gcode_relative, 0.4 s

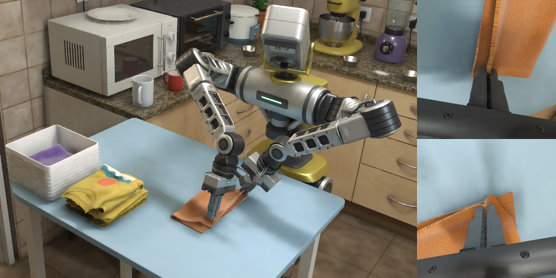R 491 64 31, 34 2 -94, 94 4 34, 4. L 311 57 26, 2 -49 -87, 4 -87 49, 3. Base. Camera 1507 774 906, -72 -52 -46, -61 79 6

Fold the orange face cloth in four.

T1 G91 G1 X15.1 Y-4.4 Z20.6 A-0.2 B4.9 C-0.1 S46.1
T2 G91 G1 X-0.3 Y22.3 Z30.8 A0.7 B-0.2 C0.5 S29.6
